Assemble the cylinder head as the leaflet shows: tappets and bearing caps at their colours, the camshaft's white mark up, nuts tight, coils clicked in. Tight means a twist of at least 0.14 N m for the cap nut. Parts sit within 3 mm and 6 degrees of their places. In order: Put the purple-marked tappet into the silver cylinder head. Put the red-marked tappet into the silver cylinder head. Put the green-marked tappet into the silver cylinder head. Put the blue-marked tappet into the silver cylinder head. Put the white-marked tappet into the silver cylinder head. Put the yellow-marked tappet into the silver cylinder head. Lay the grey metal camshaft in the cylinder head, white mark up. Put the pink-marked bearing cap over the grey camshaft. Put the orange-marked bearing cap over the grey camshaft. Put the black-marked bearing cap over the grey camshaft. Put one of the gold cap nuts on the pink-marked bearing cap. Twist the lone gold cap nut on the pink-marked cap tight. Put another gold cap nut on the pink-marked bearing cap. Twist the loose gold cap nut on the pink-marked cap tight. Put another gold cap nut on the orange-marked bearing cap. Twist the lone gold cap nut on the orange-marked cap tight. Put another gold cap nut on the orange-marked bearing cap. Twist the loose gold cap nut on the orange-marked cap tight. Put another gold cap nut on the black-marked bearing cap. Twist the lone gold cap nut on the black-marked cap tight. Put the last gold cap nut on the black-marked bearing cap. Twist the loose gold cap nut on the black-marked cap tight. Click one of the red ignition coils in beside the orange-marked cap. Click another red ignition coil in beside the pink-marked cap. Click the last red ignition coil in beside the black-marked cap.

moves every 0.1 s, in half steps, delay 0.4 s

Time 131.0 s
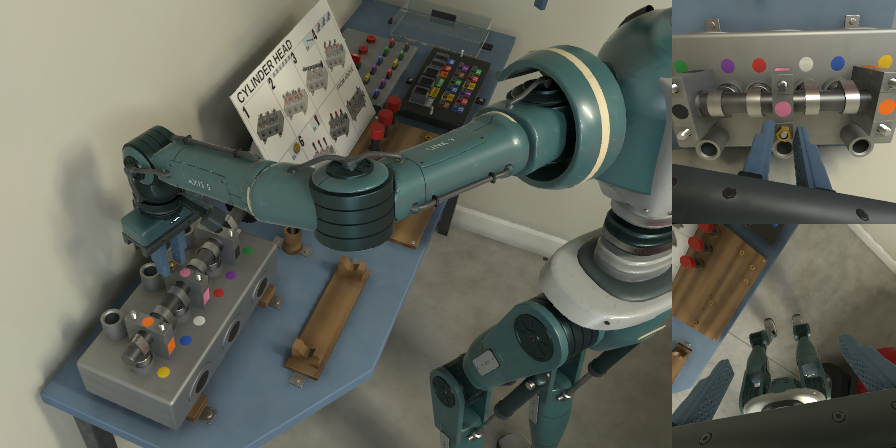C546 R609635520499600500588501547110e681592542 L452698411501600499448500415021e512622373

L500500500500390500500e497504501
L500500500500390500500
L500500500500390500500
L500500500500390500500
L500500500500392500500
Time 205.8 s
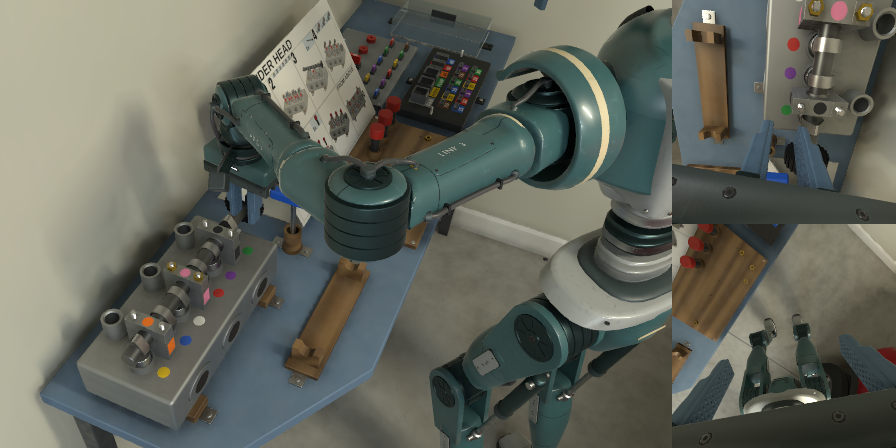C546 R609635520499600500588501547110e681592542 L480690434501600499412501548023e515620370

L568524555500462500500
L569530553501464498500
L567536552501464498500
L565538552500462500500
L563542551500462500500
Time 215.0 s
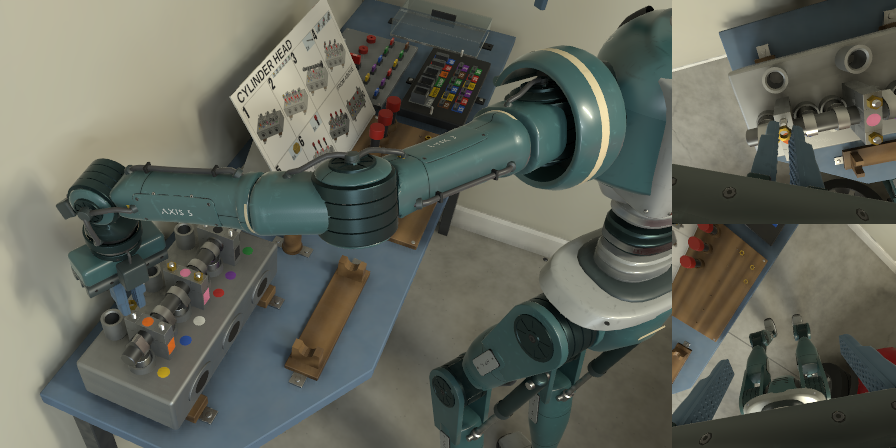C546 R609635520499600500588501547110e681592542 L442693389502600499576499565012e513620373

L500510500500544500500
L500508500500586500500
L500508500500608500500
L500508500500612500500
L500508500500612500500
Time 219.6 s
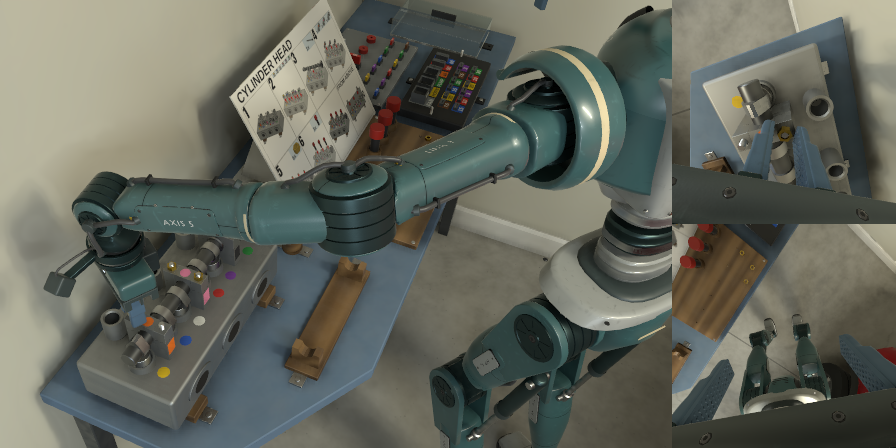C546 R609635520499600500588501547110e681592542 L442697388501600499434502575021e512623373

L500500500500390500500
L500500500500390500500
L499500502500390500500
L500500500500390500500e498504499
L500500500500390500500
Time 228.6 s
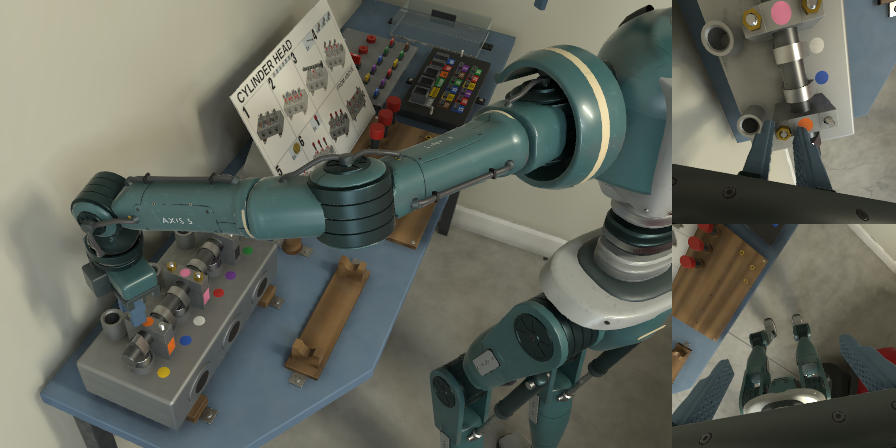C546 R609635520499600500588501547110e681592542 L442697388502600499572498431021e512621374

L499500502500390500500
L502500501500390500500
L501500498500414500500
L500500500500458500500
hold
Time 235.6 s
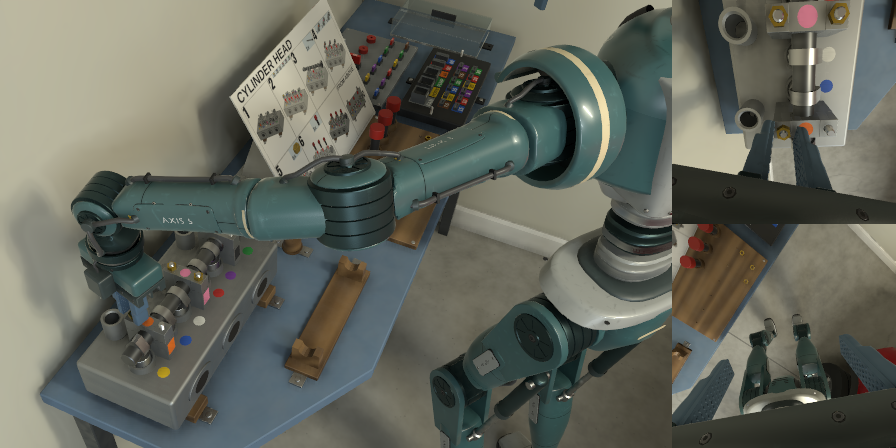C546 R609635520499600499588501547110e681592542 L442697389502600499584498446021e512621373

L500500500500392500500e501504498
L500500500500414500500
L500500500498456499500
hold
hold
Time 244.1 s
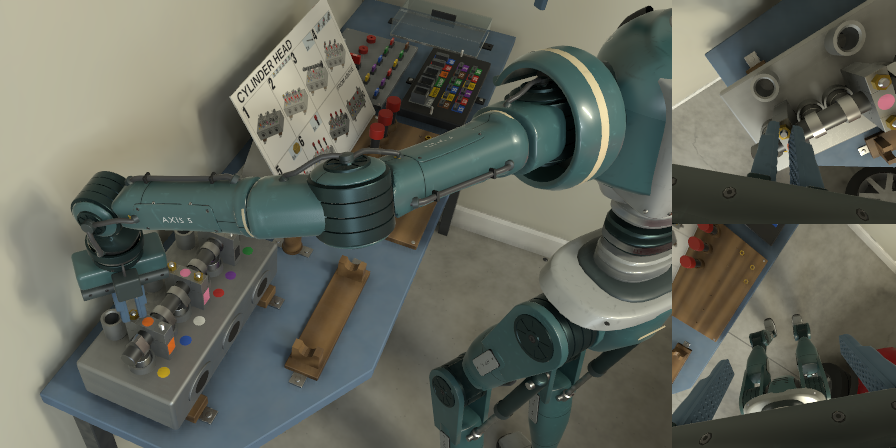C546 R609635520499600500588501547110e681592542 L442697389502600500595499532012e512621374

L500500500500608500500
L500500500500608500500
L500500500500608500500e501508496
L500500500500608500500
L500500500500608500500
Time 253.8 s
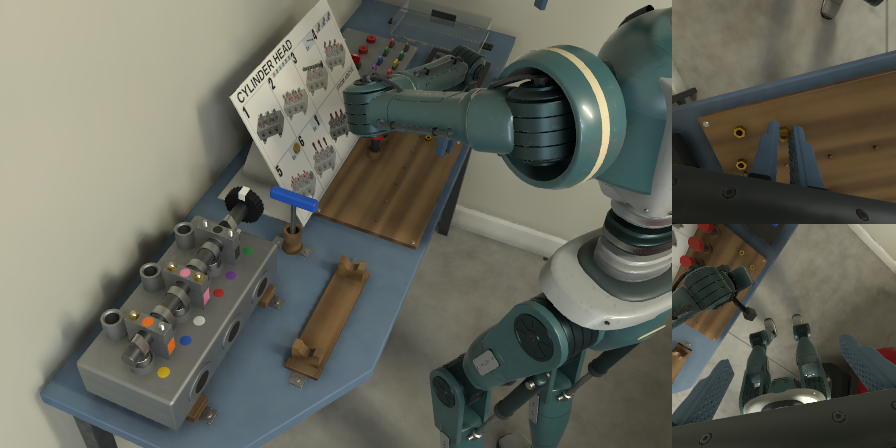C546 R609635520499600499588501547110e681592542 L573726523500600499424499435012e524659468

L449478440500462500500
L449478440500462500500
L449480440497462501500
L449480440497462501500e470476428
L449480440500462500500e473470425
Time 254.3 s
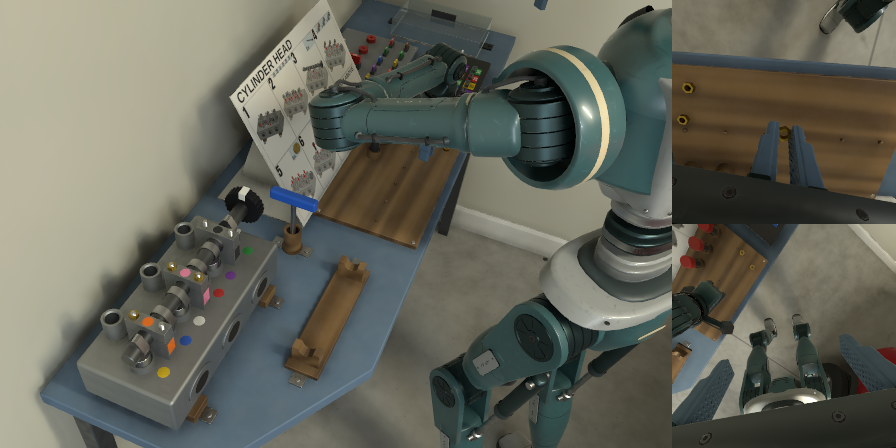C546 R609635520499600499588501547110e681592542 L560718508501600499450499413012e510655453

L449478440500462500500
L449478440500462500500
L449478440498464499500
L449480440498462499500
L448480442500462500500
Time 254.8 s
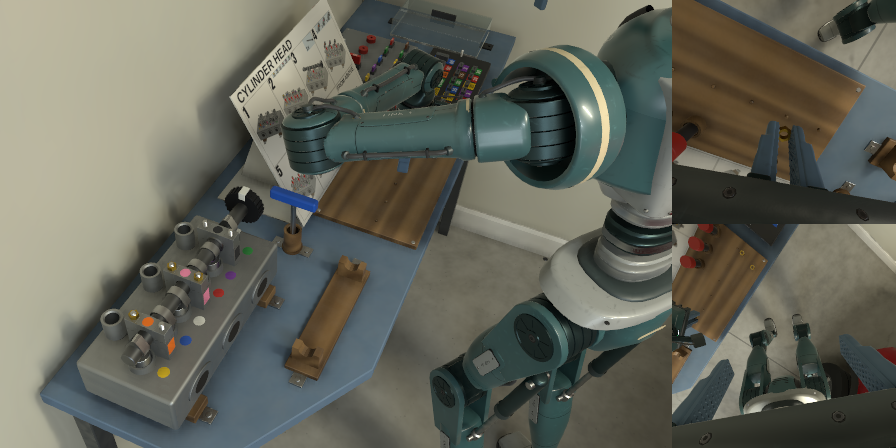C546 R609635520499600499588501547110e681592542 L546713492500600499484499401012e501650433

L447480439500462500500
L447480439500462500500
L449482440497462501500
L449484440497462501500
L447484439500462500500
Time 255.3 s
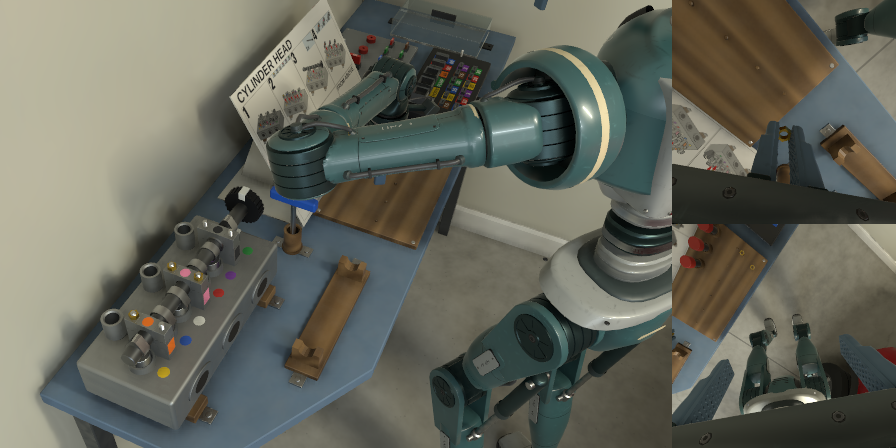C546 R609635520499600499588501547110e681592542 L533707476501600499519498402012e499641410

L447484439500462500500
L447484439500462500500
L447486439500462500500
L447488439500462500500
L447490439499462502500e535470455
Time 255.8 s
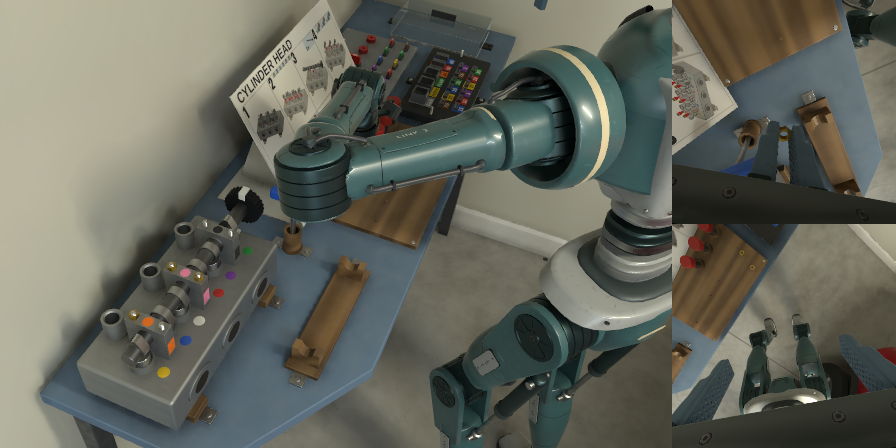C546 R609635520499600499588501547110e681592542 L519702460501600498552498415012e503629390

L447490439497464501500e534476457
L447490439498464499500e532478462
L447492438500462500500
L447492438500462500500
L447494438500462500500
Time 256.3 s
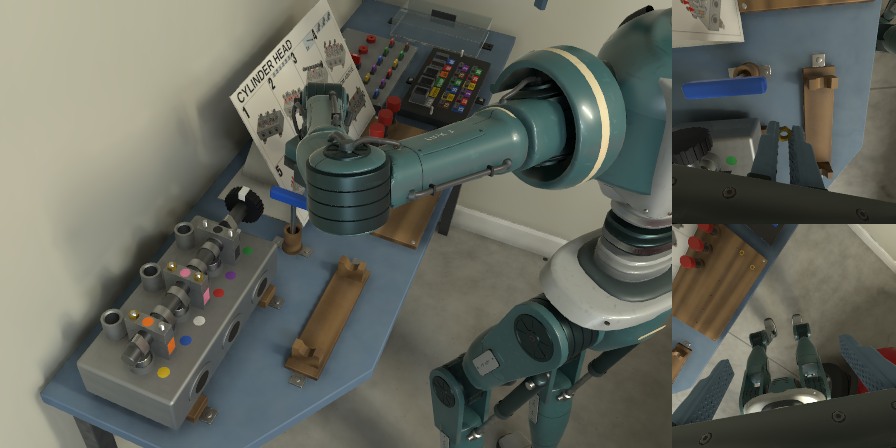C546 R609635520499600499588501547110e681592542 L505698444501600499579498438012e512618374

L445492439500462500500
L447494439499462502500
L447494438499462502500
L447494439500462500500e512500489
L445492439500462500500
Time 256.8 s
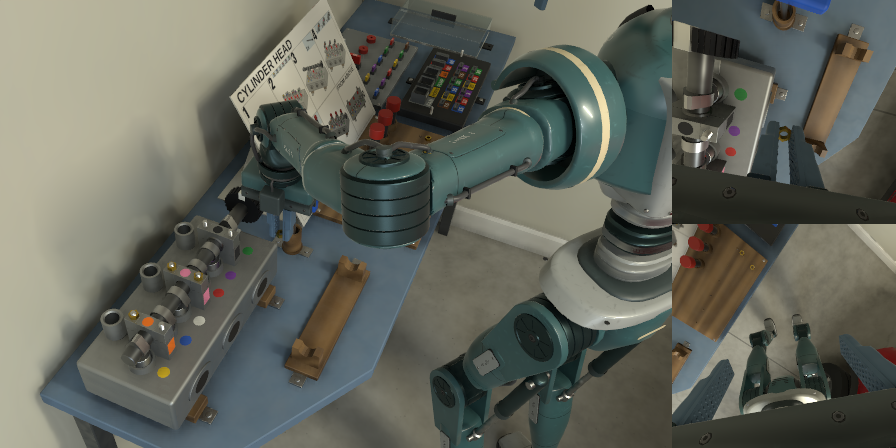C546 R609635520499600500588501547110e681592542 L491696427502600499595498469012e520612366

L447494439500462500500
L447494438497462501500
L447494438497462501500
L447494438500464500500
L447494439500464500500
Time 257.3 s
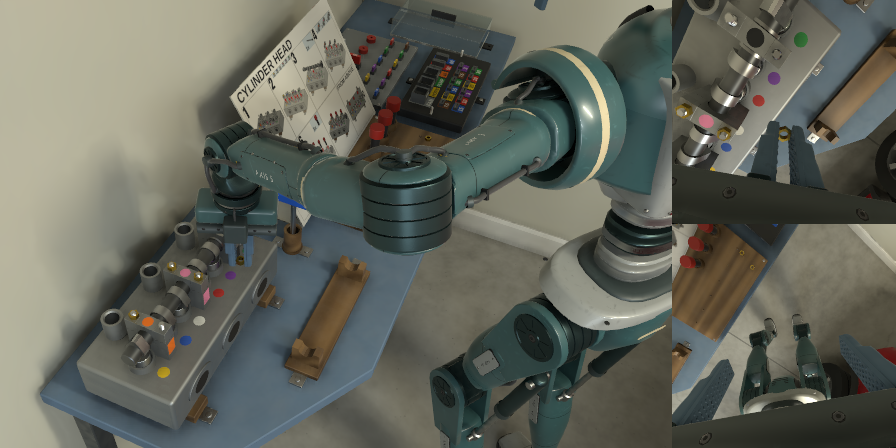C546 R609635520499600499588501547110e681592542 L476694411502600499600498504012e524610362

L446494441499462502500
L450494443499464502500
L461494453500472500500
L473496468500480500500
L486498485
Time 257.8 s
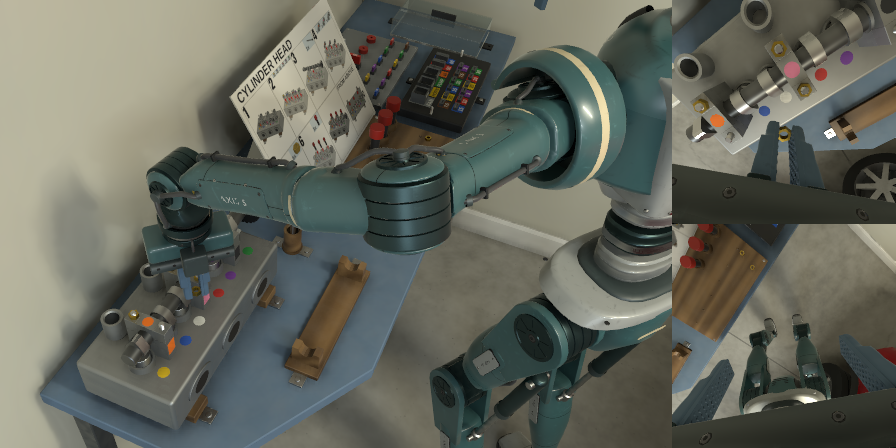C546 R609635520499600500588501547110e681592542 L462693395502600499592498538012e523611363

hold
L500500500
hold
L498502499500498500500
L500512500500492500500
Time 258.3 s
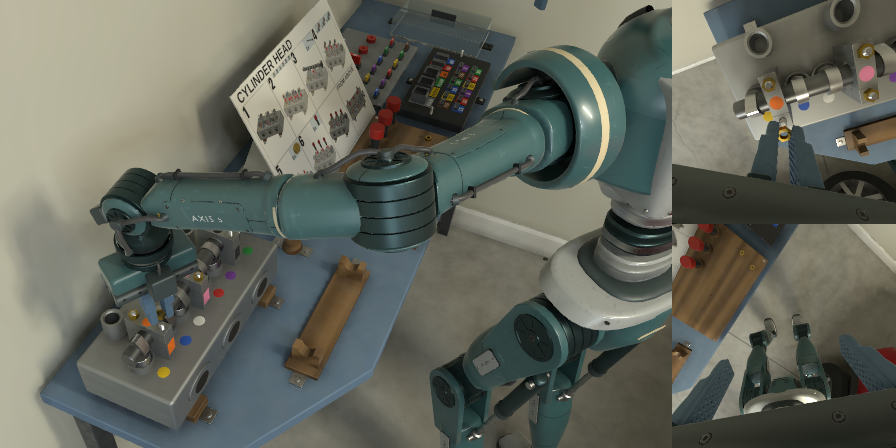C546 R609635520499600500588501547110e681592542 L453692384502600500581499558012e520612365

L500522500500488500500
L500522500500490500500
L500518500
L500516500
L500514500500508500500
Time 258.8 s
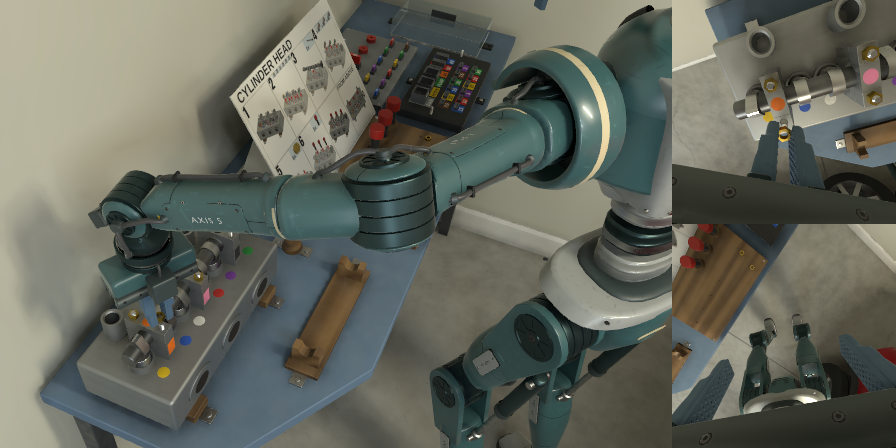C546 R609635520499600500588501547110e681592542 L453693384502600499579499561012e520613365

L500510500500544500500e499514497
L498508499500586500500
L498508499500606500500
L498508499500610500500
L498508499500612500500
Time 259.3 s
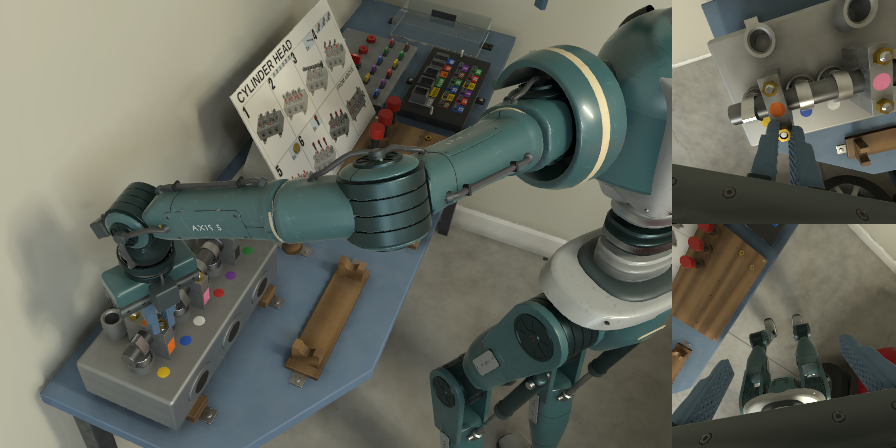C546 R610635520499600499588501547110e681592542 L453697384502600499581499559012e519614366

L498508499500612500500
L498508499500612500500
L498508499500612500500
L498508499500612500500
L498506499500612500500
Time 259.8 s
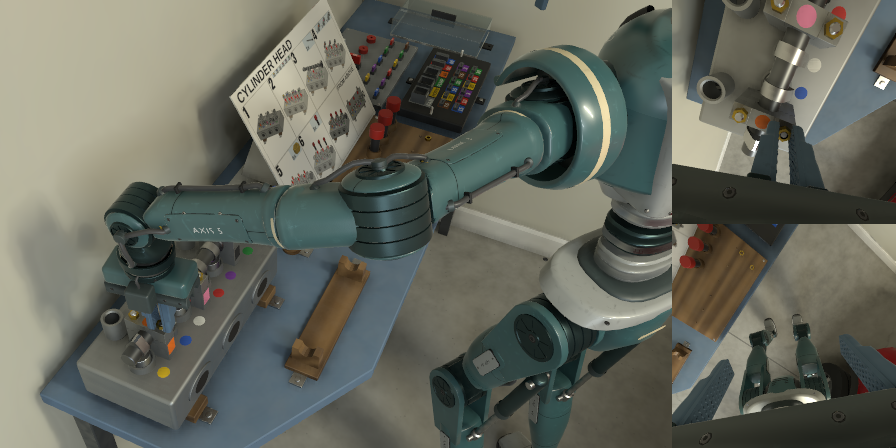C546 R610635520499600499588501547110e681592542 L453697384502600499595498468012e519616365

L498506499500612500500e501512496
L498506499500612500500
L498506499500610500500
L498506499501612498500
L498506499501612498500
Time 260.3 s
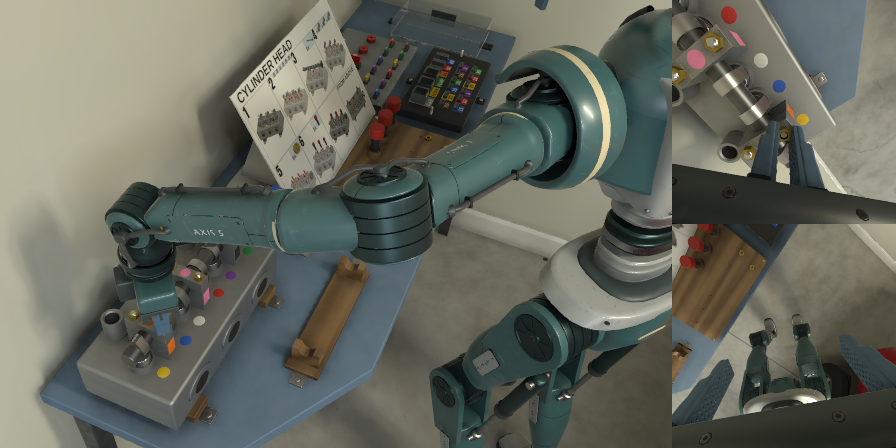C546 R610635520499600499588501547110e681592542 L453697384501600499524499403012e520617365

L498506499500612500500
L497506501500612500500
L497506501500612500500e501510498
L497506501500612500500
L500506500500612500500
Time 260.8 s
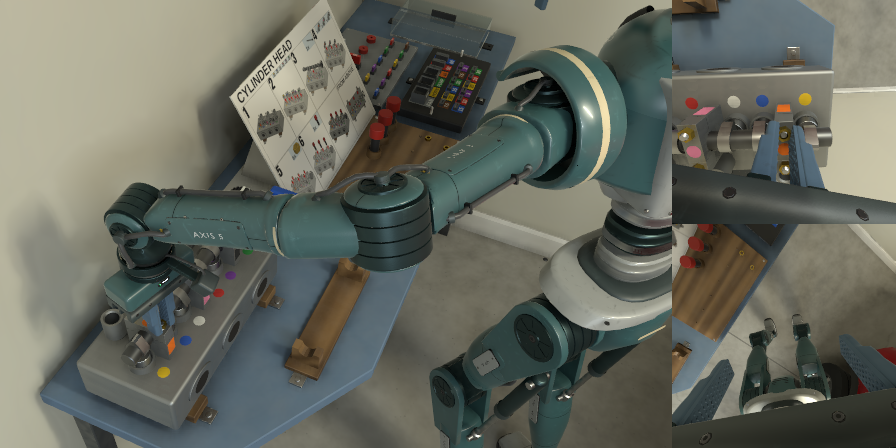C546 R609635520499600499588501547110e681592542 L453697384502600499431501428012e520619364

L500506500500612500500
L500506500500612500500
L500506500501612498500
L500506500501612498500e501514498
L500506500500612500500
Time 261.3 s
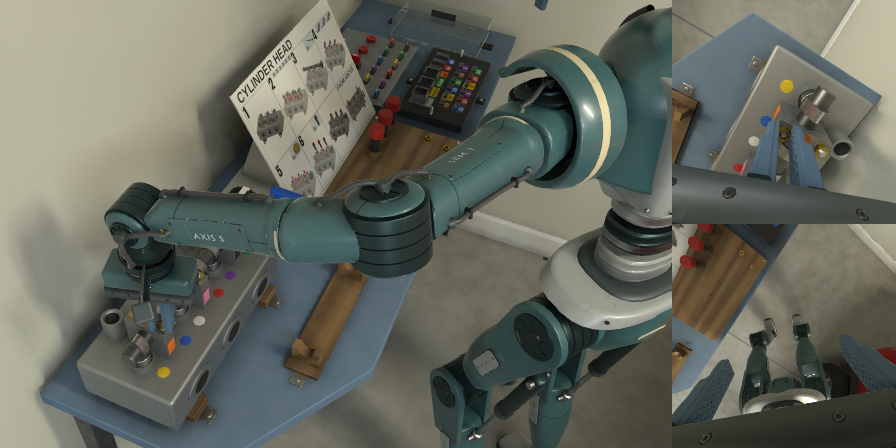C546 R609635520499600500588501547110e681592542 L453697384501600499402502520012e520620364

L500506500500604500500
L500506500501566498500
L500506500500526500500
hold
hold
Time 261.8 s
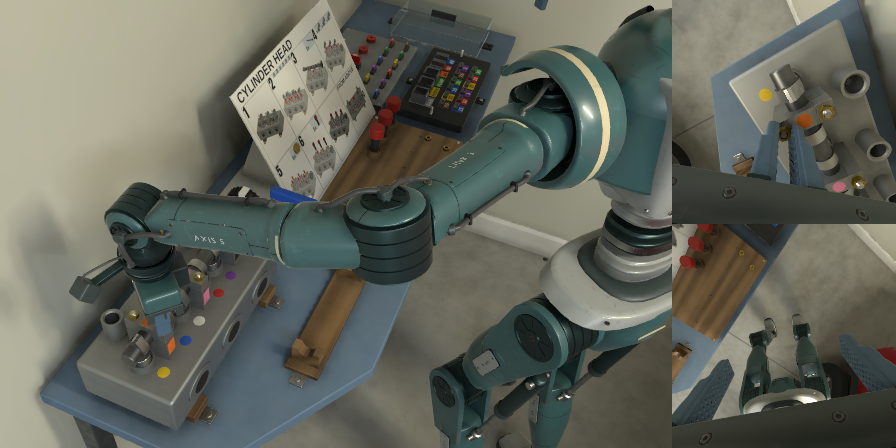C546 R609635520499600499588501547110e681592542 L453697384501600499465502593012e521622363

L500506500501500498510
L500506500501500498509
hold
hold
hold
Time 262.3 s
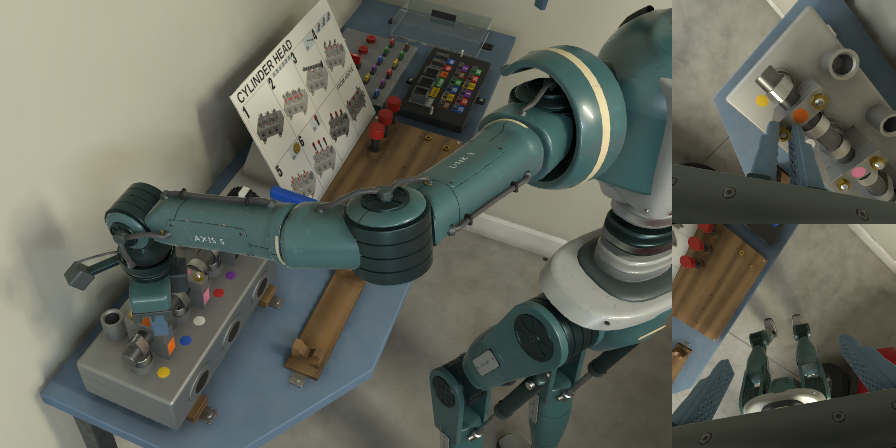C546 R609635520499600499588501547110e681592542 L453697384501600499484501599012e521622363

L500498500
L500496500500494500500
L500496500500456500500
L500498500500414500500
L500500500499394502500
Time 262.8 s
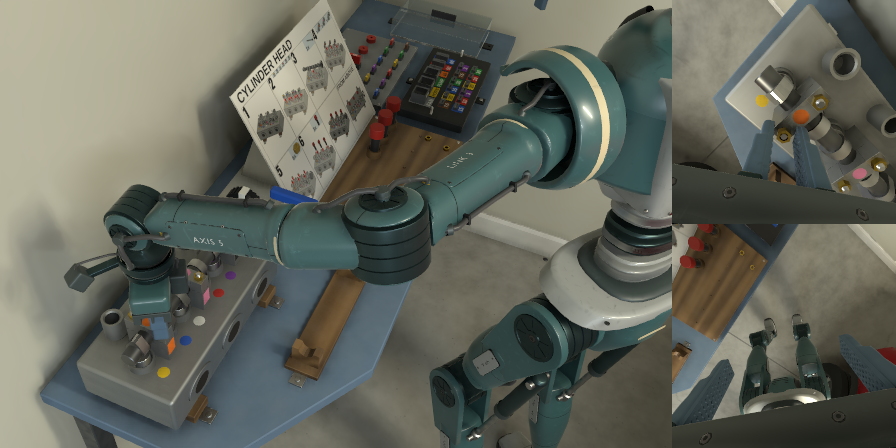C546 R609635520499600500588501547110e681592542 L453698384502600499484501599021e521622363

L500500500499392502500
L500500500500390500500
L500500500501390498500e497504501
L500500500500390500500
L500502500500390500500
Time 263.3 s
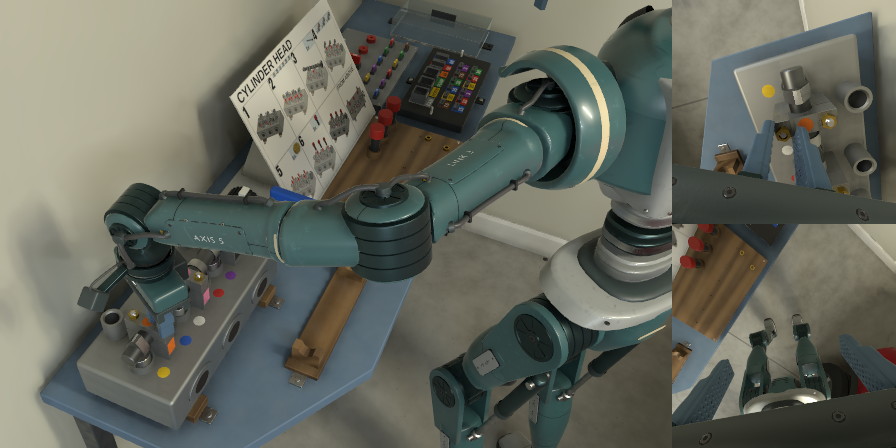C546 R609635520499600500588501547110e681592542 L453697384501600499430501571021e521621363

L500500500498390499500
L500500500500390500500
L500500500500390500500
L500500500500390500500
L500500500500390500500
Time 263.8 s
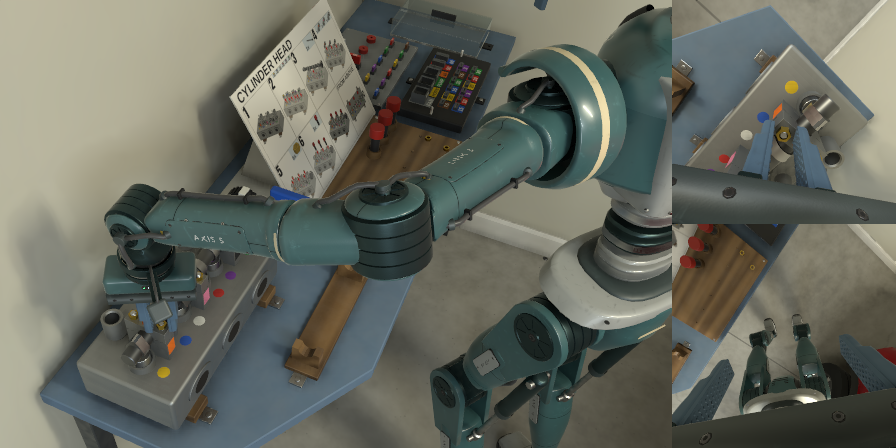C546 R609635520499600500588501547110e681591543 L453698384502600499402501479021e521620363

L500500500500392500500
L500500500500392500500e500500500
L500500500500390500500
L500500500500390500500
L500500500500390500500
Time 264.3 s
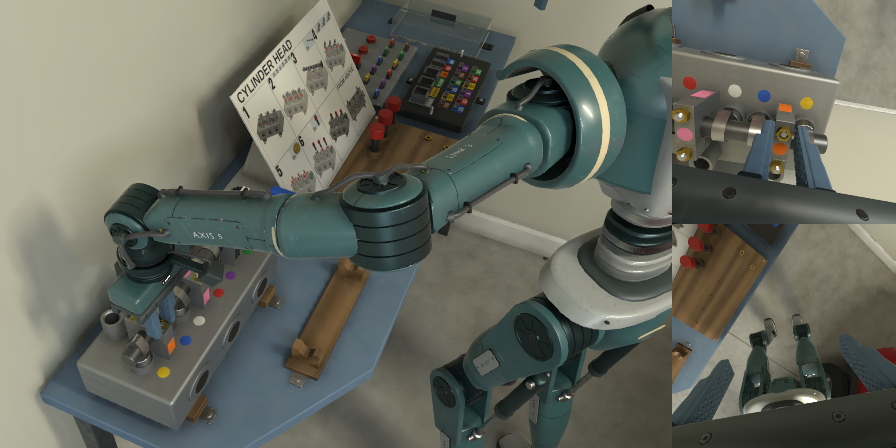C546 R609635520499600499588501547110e681591543 L453697384502600499466500406021e520618364

L499500502500390500500
L500500500500390500500
L500500500500390500500
L500500500500392500500e500500500
L500500500500390500500
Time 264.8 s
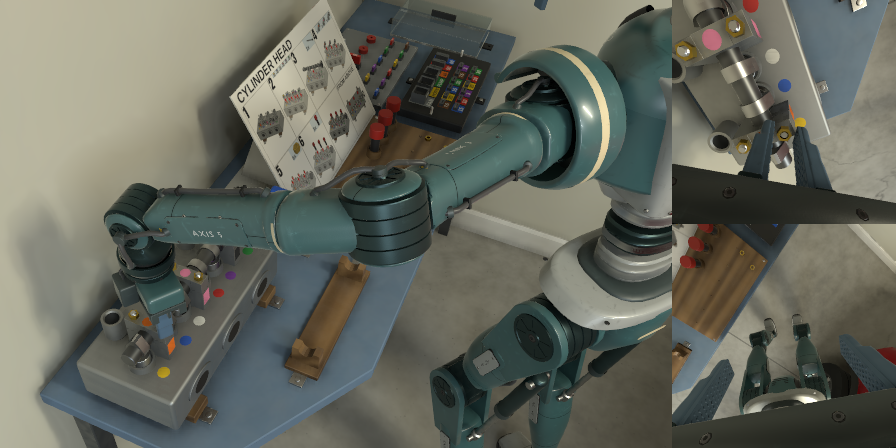C546 R609635520499600500588501547110e681592542 L453697384502600499561498421021e520617365

L500500500500390500500
L500500500498392499500
L499500502500398500500
L500500500500434500500
L500500500500476500500
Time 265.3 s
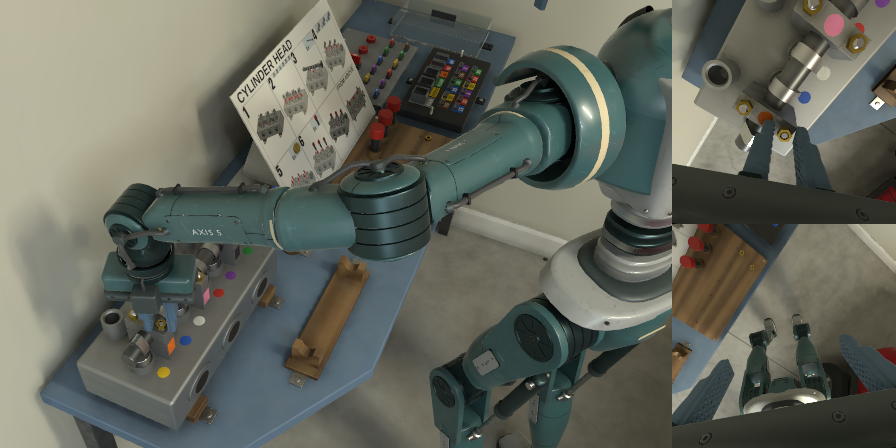C546 R609635520499600499588501547110e681592542 L453697384502600500600498510021e519616365

L500500500
L500500500500500500479
L500500500
hold
hold
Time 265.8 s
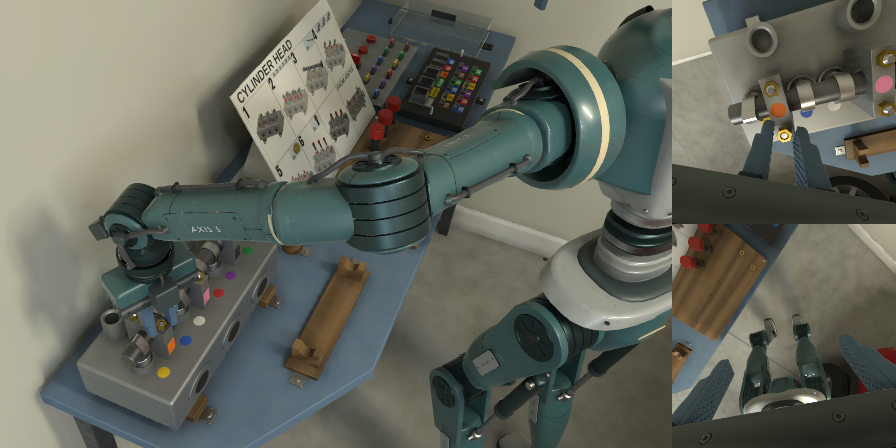C546 R609635520499600500588501547110e681592542 L453697384502600499577499564021e519614366

L500500500500508500500
L500500500500546500500
L500500500500586500500
L498500499500606500500
L498500499500610500500
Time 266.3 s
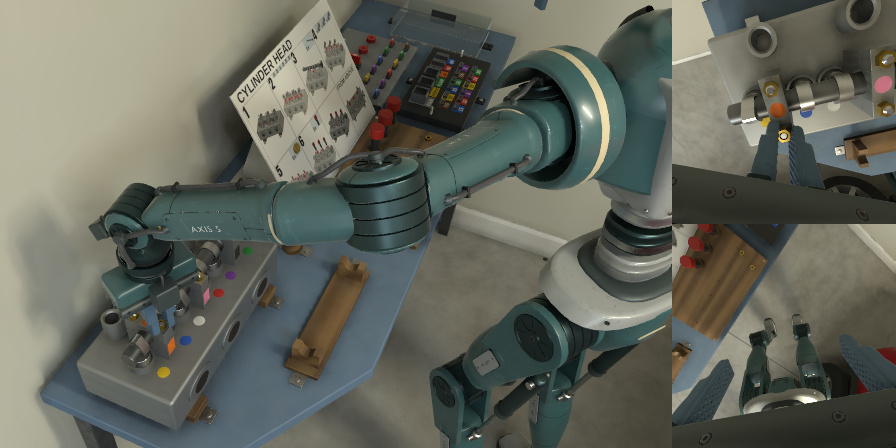C546 R609635520499600500588501547110e681592542 L453697384502600499577499563012e519614366

L498500499500610500500e506510494
L498500499502612501500
L498500499502610501500
L498500499500610500500
L498500499500610500500
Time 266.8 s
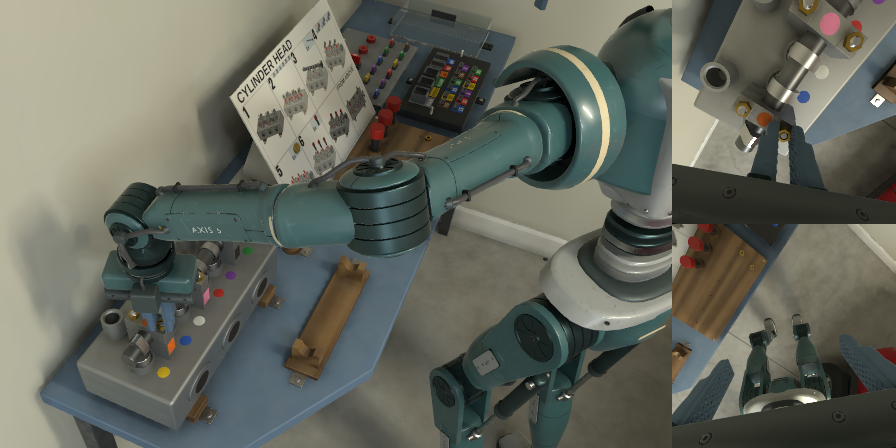C546 R609635520499600499588501547110e681592542 L453697384502600499599498486012e519615366

L498500499500610500500
L498500499500610500500
L498500499502612501500e504510495
L498500499502612501500
L497500501500610500500
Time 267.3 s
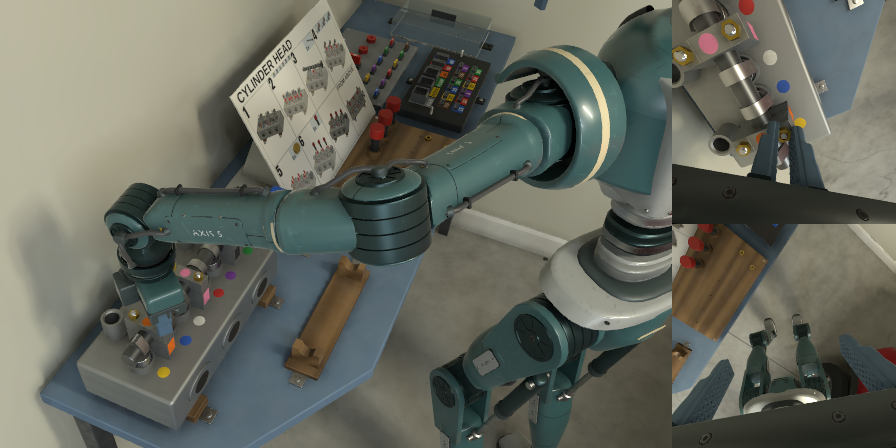C546 R609635520499600500588501547110e681592542 L453698384502600499541498409012e520617365

L497500501500610500500
L497500501502610501500
L497500501502610501500
L497500501500610500500
L497500501500610500500e501510498
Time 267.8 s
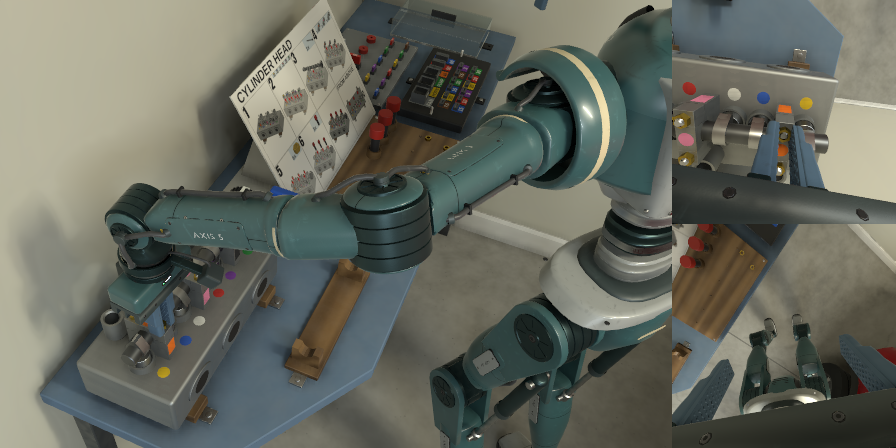C546 R609635520499600500588501547110e681592542 L453698384502600499444500417012e520619364

L499500502500610500500
L499500502500612500500
L499500502501612498500
L499498502501610498500
L499498502501610498500
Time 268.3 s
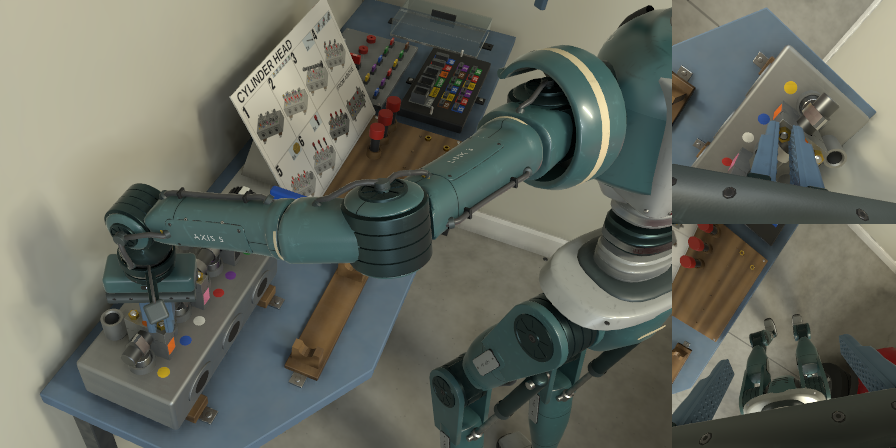C546 R609635520499600500588501547110e681592542 L453698384502600499400502503012e520620364

L500498500502610501500e501510496
L500498500502602501500
L500498500500566500500
hold
hold
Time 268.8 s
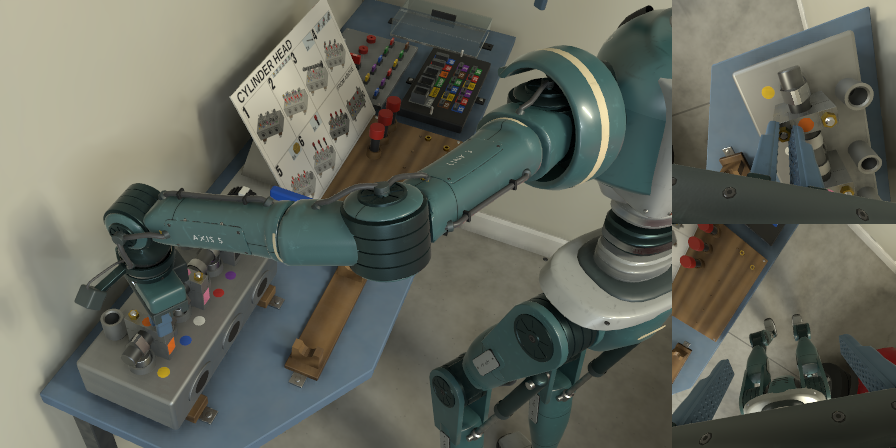C546 R609635520499600500588501547110e681592542 L453698384502600499451502587012e521621364

hold
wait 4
L500496500500500500510
L500496500500500500509
hold
hold
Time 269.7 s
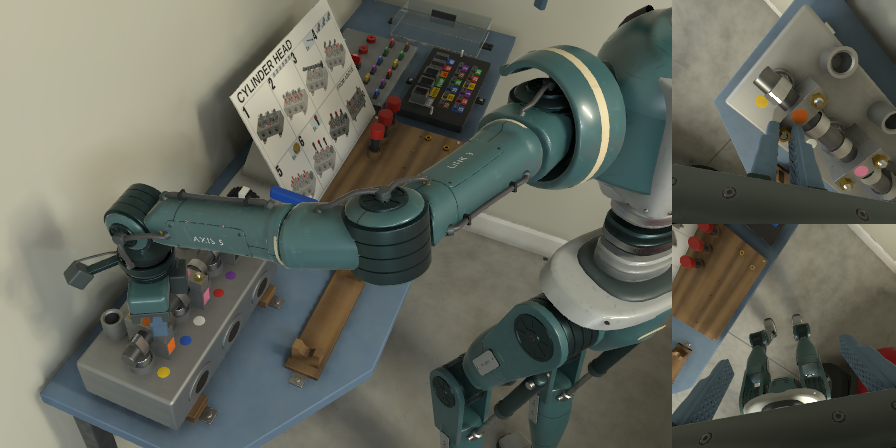C546 R609635520499600500588501547110e681592542 L453698384502600499487501599012e521622363

L501502498500476500500
L500500500500434500500
L500500500500402500500
L500500500500392500500
L500500500500390500500
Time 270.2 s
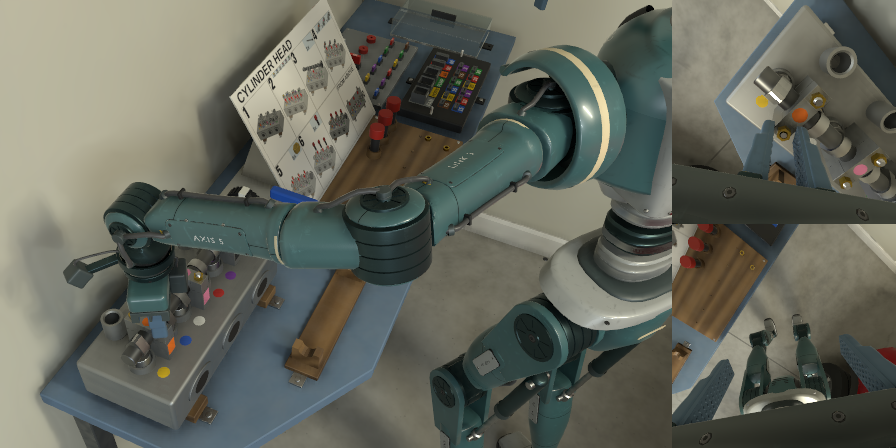C546 R609635520499600500588501547110e681592542 L453697384502600499486501599021e521622363

L500500500500390500500e500500500
L500500500500390500500
L500500500500392500500
L500500500500390500500
L500500500500390500500
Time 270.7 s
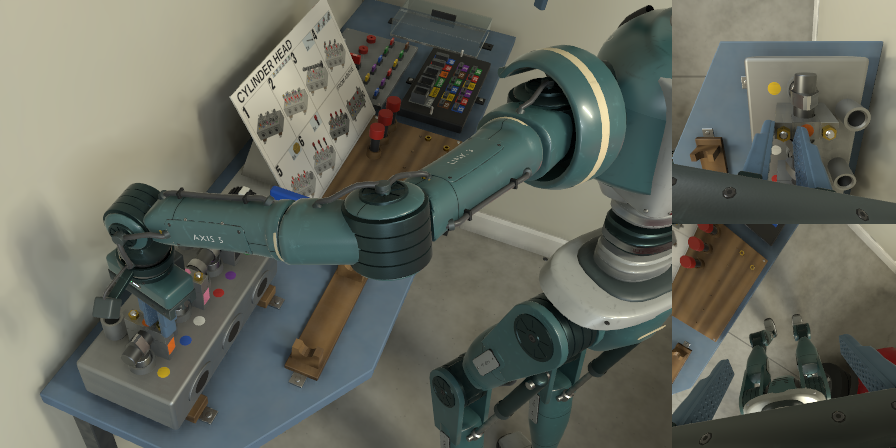C546 R609635520499600500588501547110e681592542 L453697384502600499413502550021e521621364

L500500500500390500500
L499500502500390500500e500500500
L500500500500390500500
L500500500500390500500
L500500500500390500500
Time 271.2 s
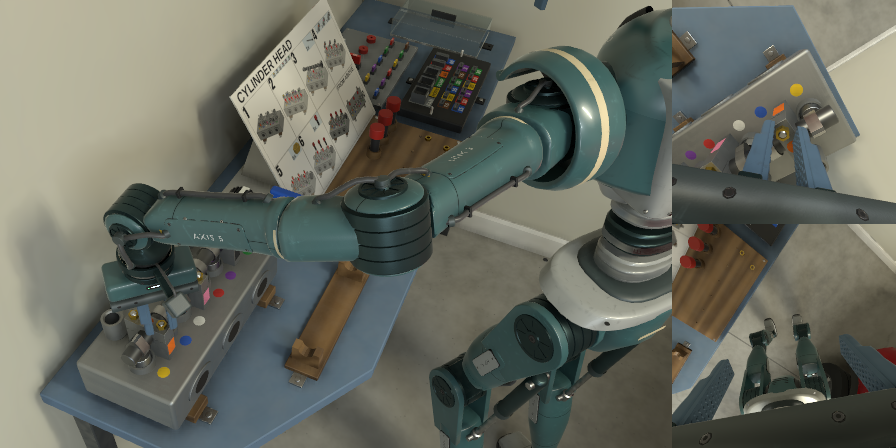C546 R609635520499600500588501547110e681592542 L453697384501600499411501454021e520619364

L502500501500390500500
L500500500500390500500
L500500500500392500500
L499500502500390500500e500502500
L500500500500390500500
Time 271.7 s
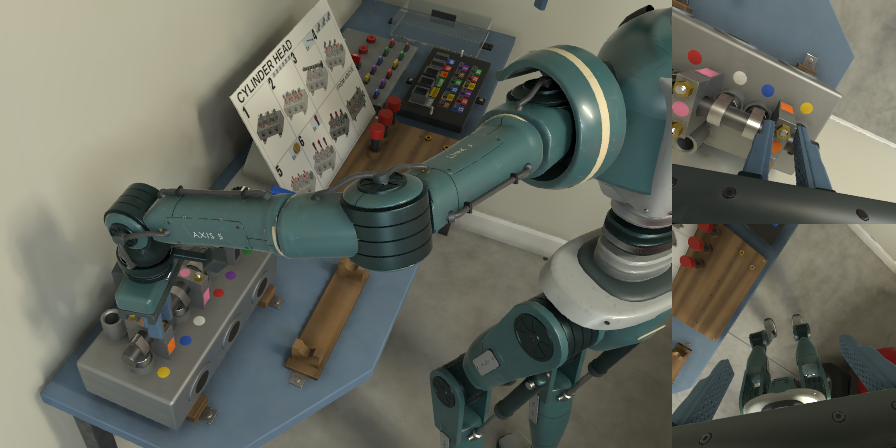C546 R609635520499600500588501547110e681592542 L453697384501600499492499400021e520618364

L500500500500390500500
L500500500500392500500
L500500500500390500500
L500500500500390500500
L500500500500390500500
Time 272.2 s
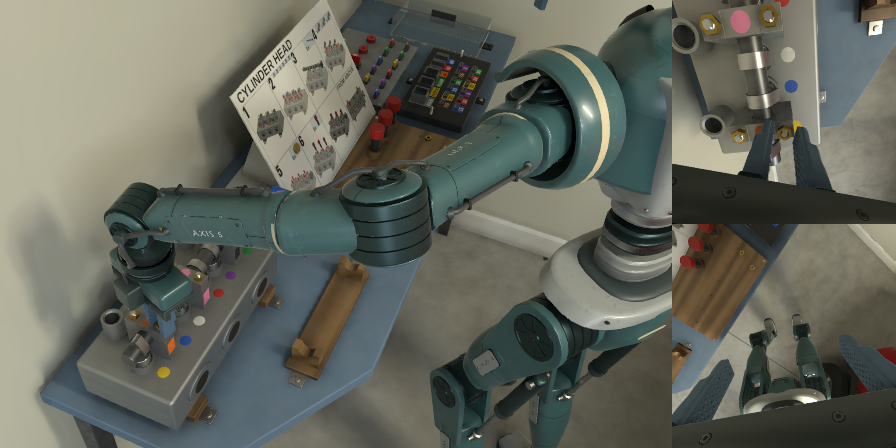C546 R609635520499600500588501547110e681592542 L453697384502600499580498440021e520617365

L500500500500390500500
L500500500500414500500
L500500500500458500500
hold
hold
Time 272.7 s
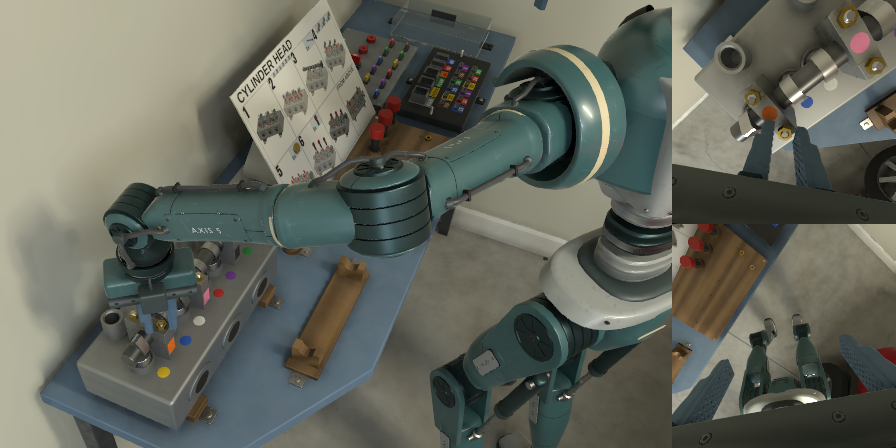C546 R609635520499600500588501547110e681592542 L453697384502600499593498535021e519615366

L500500500500500500479
hold
hold
hold
L498500499500524500500
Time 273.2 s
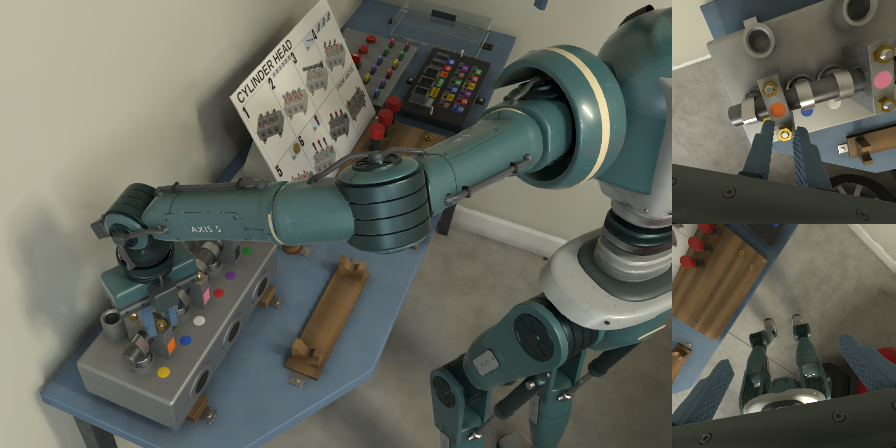C546 R609635520499600500588501547110e681592542 L453697384502600499580499561020e519614366

L498500499500568500500
L498500499499598502500e504512493
L498500499500608500500
L498500499500610500500
L498500499500610500500
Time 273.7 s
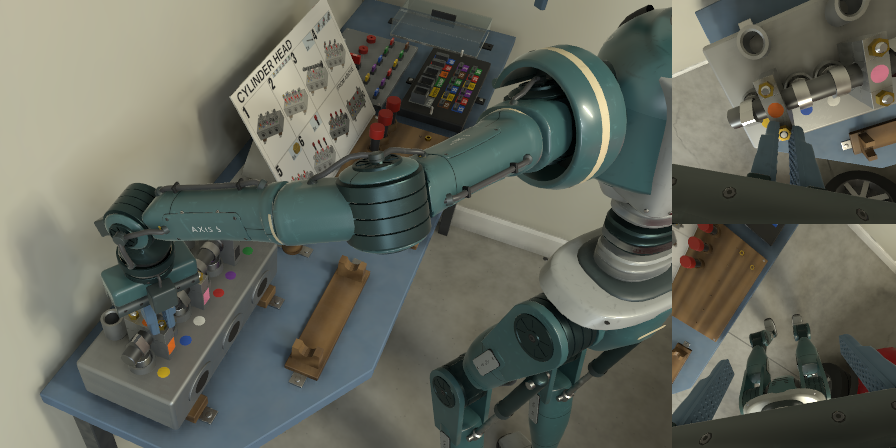C546 R609635520499600499588501547110e681592542 L453697384502600499587498550012e519614366

L498500499500610500500
L498500499502610501500
L498500499502610501500
L498500499500608500500
L498498499500610500500
